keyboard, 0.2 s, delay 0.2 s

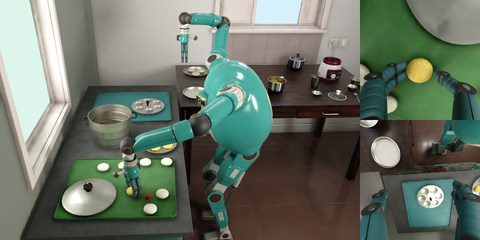R 37 715 2019, 0 100 0, 5 0 -100, 126, tips 0 -75 146, 12 74 147, -12 74 147. L -194 1019 1121, 1 100 0, -53 1 85, 53, tips 0 35 146, 12 -35 147, -12 -35 147. Base. Camera 1046, 1 51 86, 100 -2 0

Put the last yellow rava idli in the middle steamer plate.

L> x19 thumb 0 -2 0 index 0 1 0
